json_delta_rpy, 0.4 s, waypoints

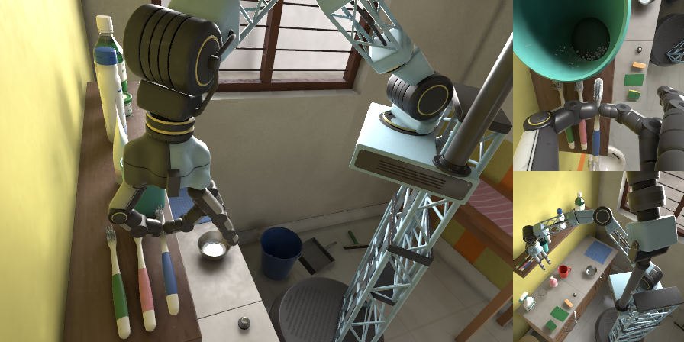R 410 740 1410, 6 7 -100, -73 -68 -9, 0, tips 0 -13 158, 30 104 172, 0 10 159, -30 107 171. Camera 177 1021 1787, 26 -78 -57, -91 -40 13

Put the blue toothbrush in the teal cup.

{"arm": {"position": {"x": 0.2, "y": 0.0, "z": 31.7}, "rotation": {"roll": -0.1, "pitch": 0.1, "yaw": 0.0}, "thumb": {"thumb_x": 0.0, "thumb_y": 4.5, "thumb_z": -2.5}, "index": {"index_x": 0.0, "index_y": -8.0, "index_z": 4.0}, "middle": {"middle_x": 0.0, "middle_y": -6.9, "middle_z": -3.7}, "ring": {"ring_x": 0.0, "ring_y": -4.6, "ring_z": 2.8}}}
